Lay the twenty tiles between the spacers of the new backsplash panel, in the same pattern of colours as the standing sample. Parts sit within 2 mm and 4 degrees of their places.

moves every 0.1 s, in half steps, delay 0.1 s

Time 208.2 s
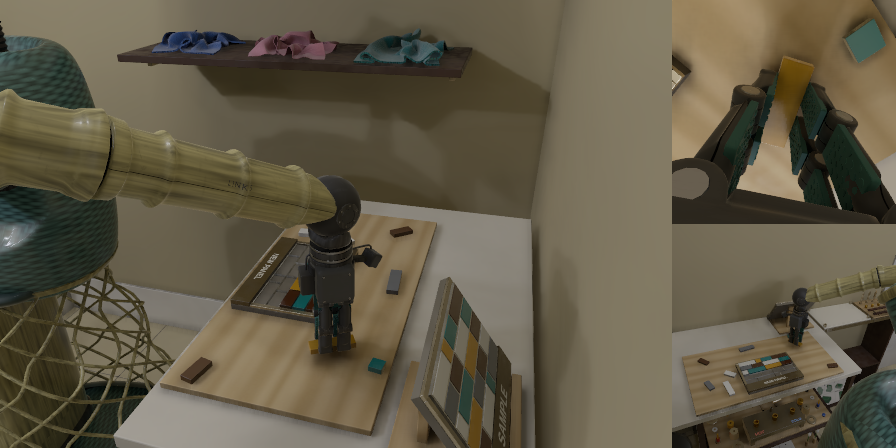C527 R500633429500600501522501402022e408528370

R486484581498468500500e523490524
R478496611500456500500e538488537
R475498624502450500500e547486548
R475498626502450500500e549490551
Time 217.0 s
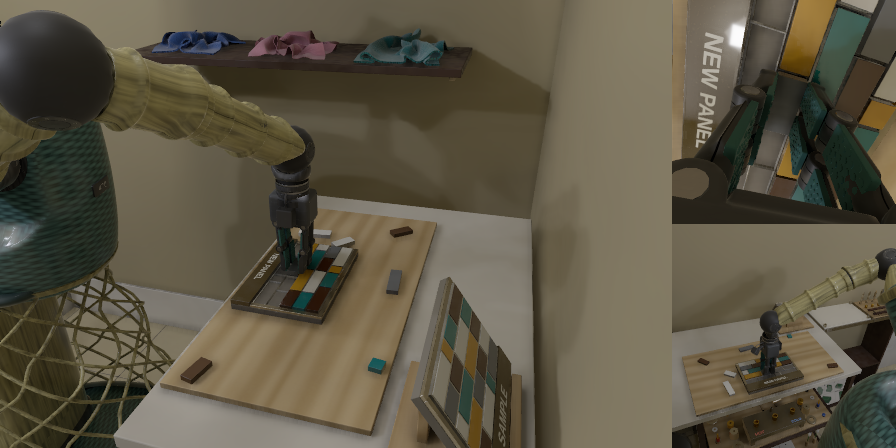C527 R482635489500600500595500470024e431523395

hold
hold
hold
R500484502
R500470498
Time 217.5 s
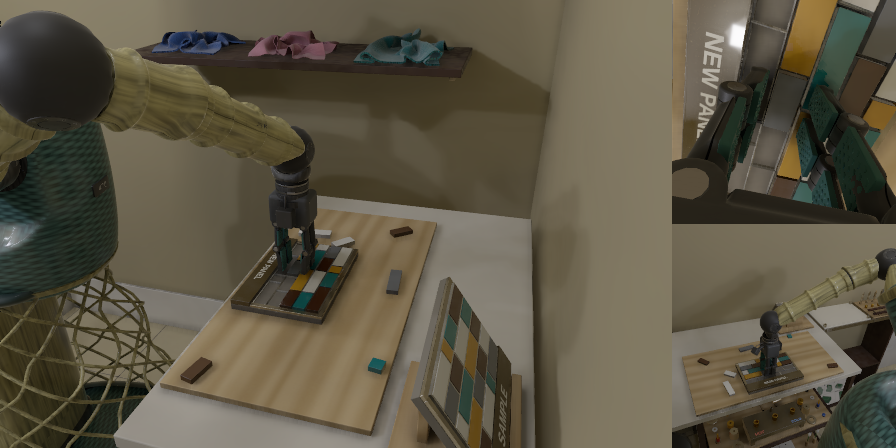C527 R482635489500600500595500470035e431523395

R490472482e479494478
R477486460500504500500e467502458
R464496424500508500500e443504434
R450498398500508500500e419508413
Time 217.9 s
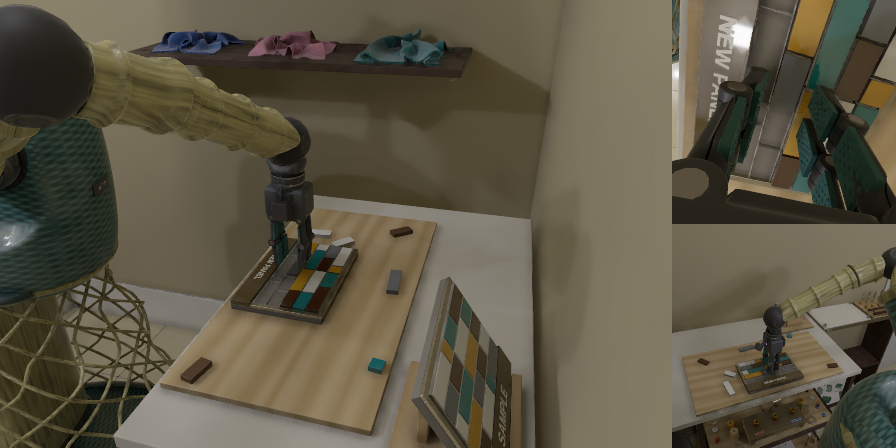C527 R480630485500600500595500469035e426522390

R444498389500508500500e405514405
R442500387500510502500e399520409
R443500385498510502500e391528408
R443500385498510502500e386536413
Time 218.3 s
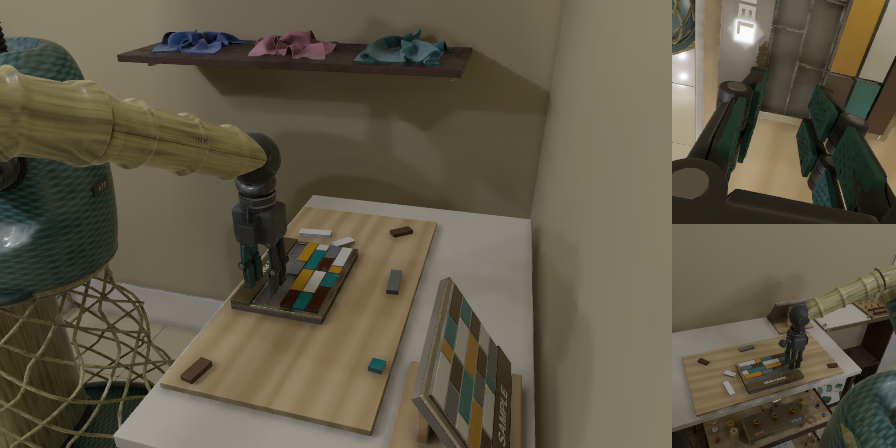C527 R468630462501600501593500462035e406525370

R442500387498510500500e381544419
R444500389498510500500e374554422
R445500393498510502500e376564432
R451502402498508502500e384570444
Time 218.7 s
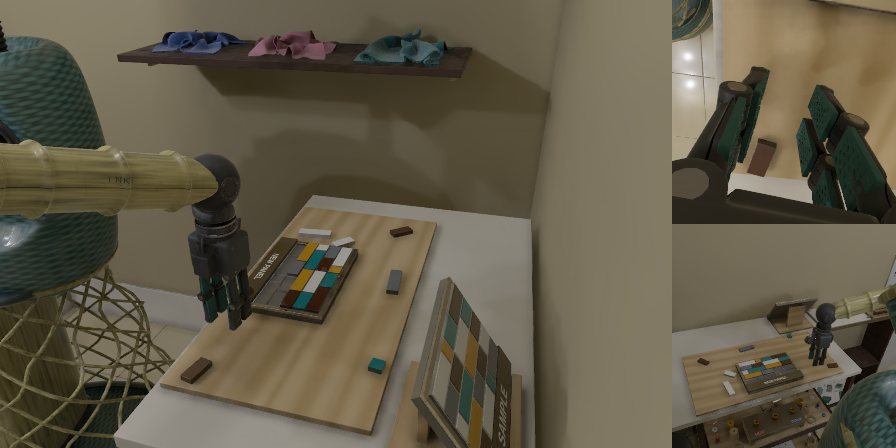C527 R455630437501600501589500455035e379535352

R464512426496506501500e417558462
R476520454496504501500
R489516478
hold
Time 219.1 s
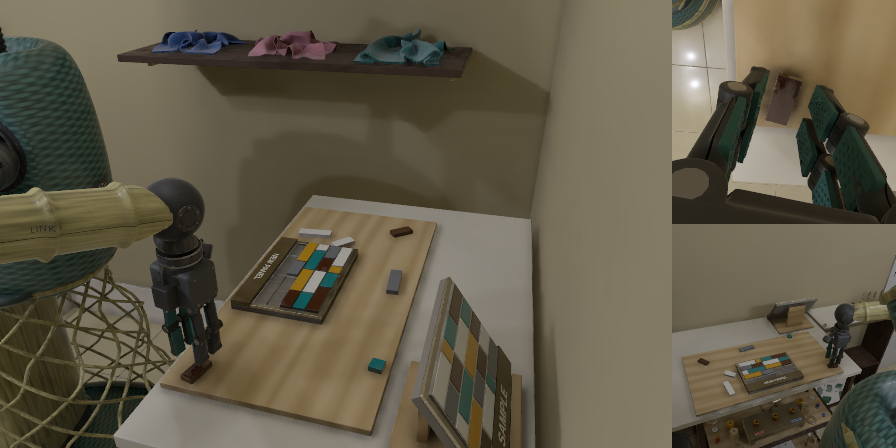C527 R447632421501600501587500451035e359548343

hold
hold
R502516502
R502532502500502500500
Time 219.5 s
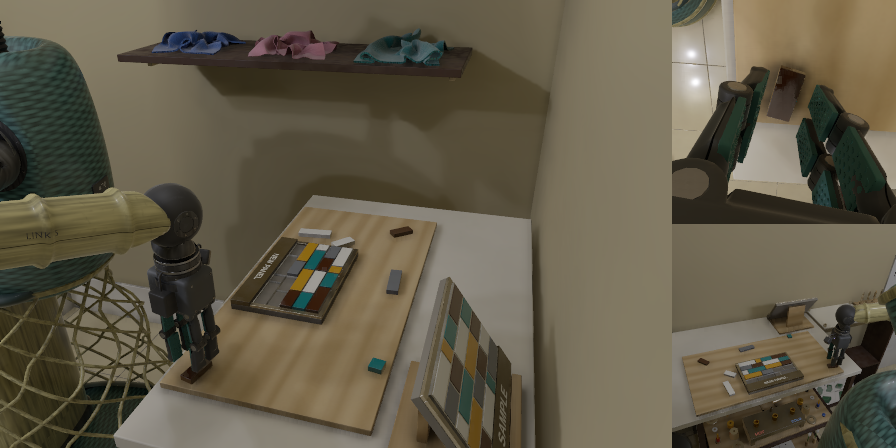C527 R446633420500600500587500451035e358549342

R502530502
R500516502
hold
hold
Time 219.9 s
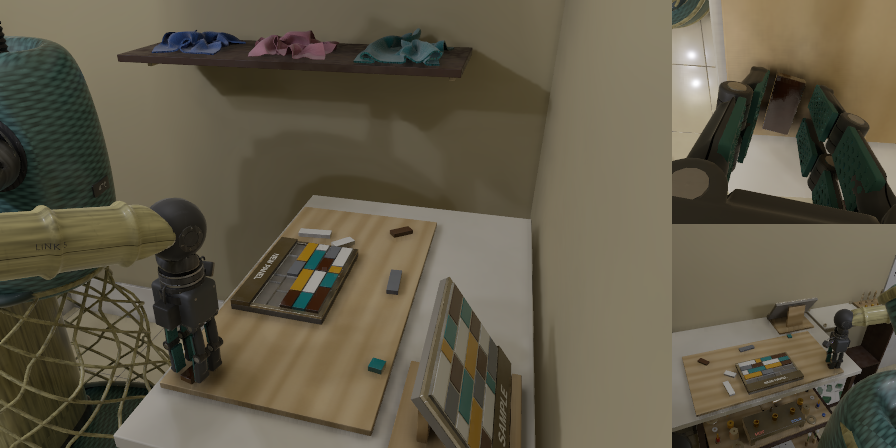C527 R447639420500600500587500450035e361549343

R500500500500500500482
hold
hold
hold
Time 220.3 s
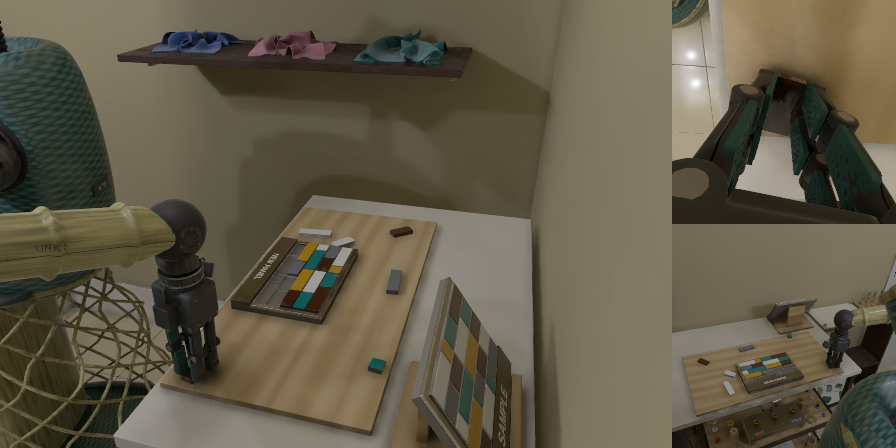C527 R447639420500600500587500450022e361549343

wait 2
R500476502
R501454504
R508454517500498500500
R518468535500496500500
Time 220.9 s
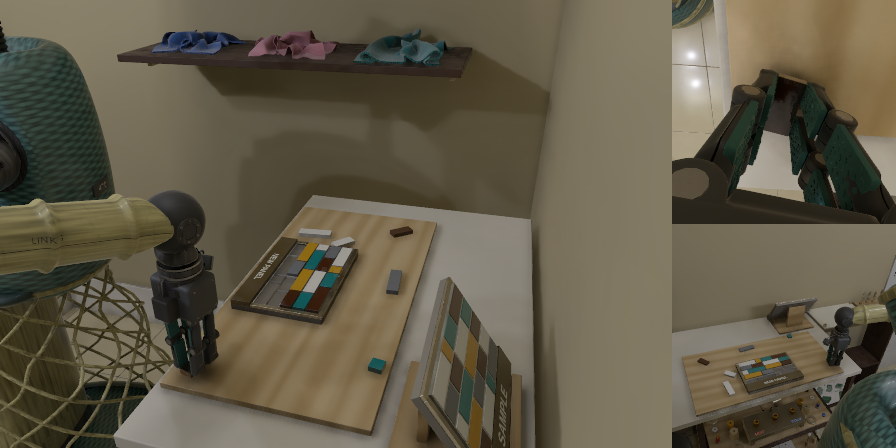C527 R447634420500600500587500450022e359548343

R533484563500492500500e577446535
R546494584500490500500e604440548
R548500594500490500500e614442558
R549500596502490500500e609450563
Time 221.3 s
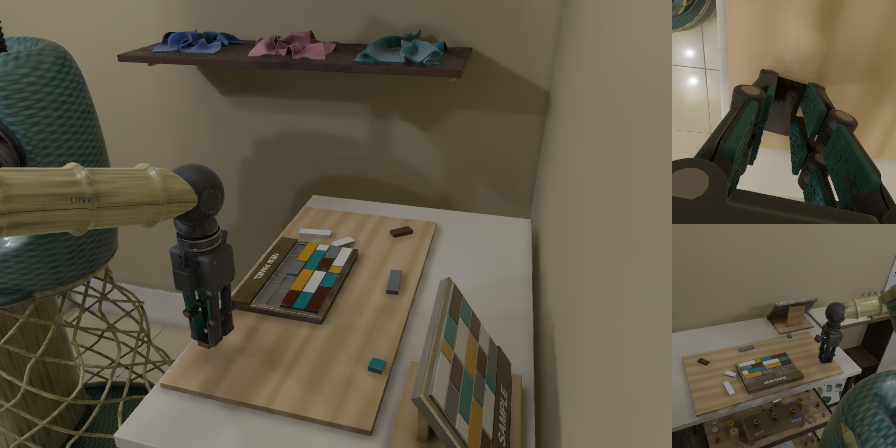C527 R454630432500600500589500455022e375537350

R548498594502490500500e604458566
R550498594502490500500e598466568
R550500594502490500500e594472570
R550500594502490498500e589476573
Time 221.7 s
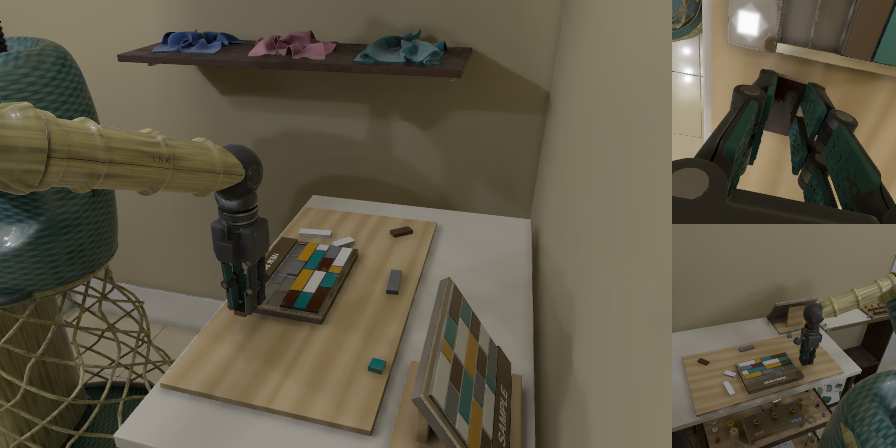C527 R465630452499600499592501462022e398527364

R547500588502490498500e580484569
R544500583502492500500e571492565
R531510561502494500500e553500550
R520518539e538506533
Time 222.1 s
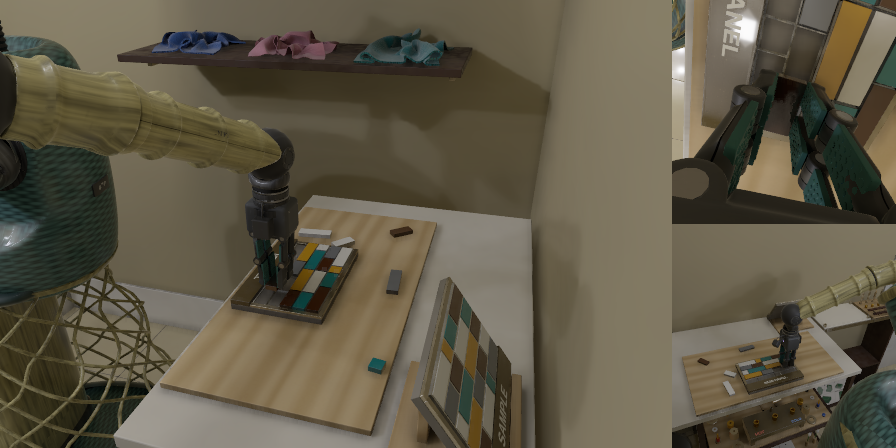C527 R475630472499600500595501468022e417523380

R510512516500498498500e519506514
R503504505e507504503
Re500500498
hold
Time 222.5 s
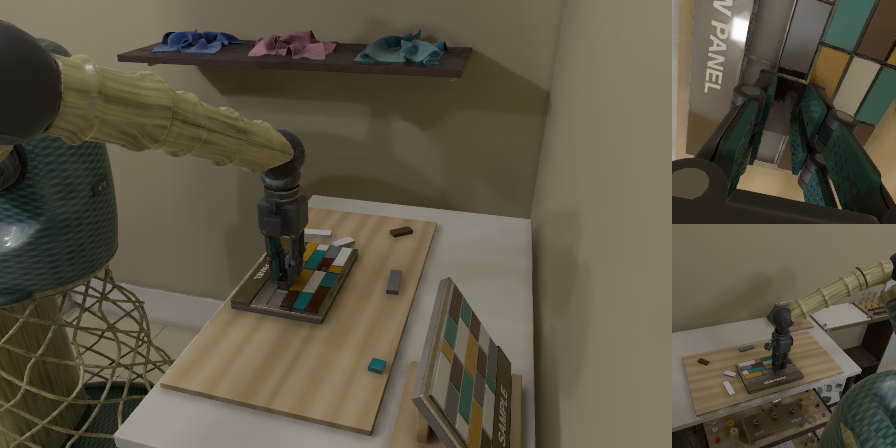C527 R478633477500600500596500470022e422524384

hold
hold
R498506502
R498512502
R500510502
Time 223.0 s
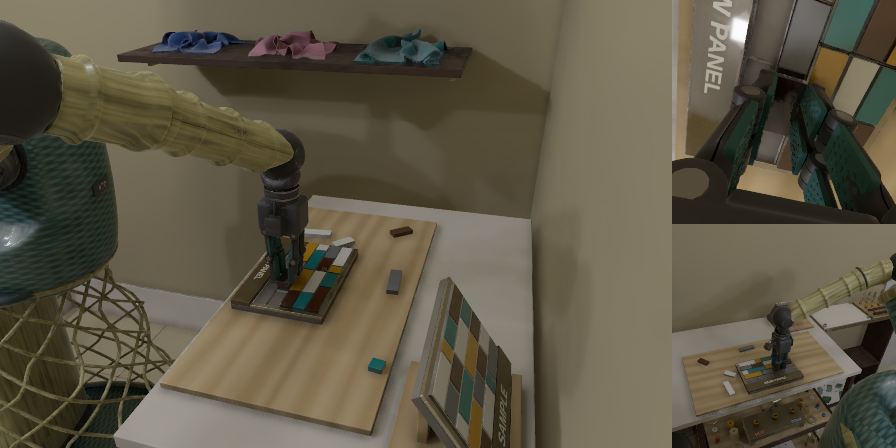C527 R478633477500600500596500470022e423524384

R500506500
hold
R498502500500500500513
hold
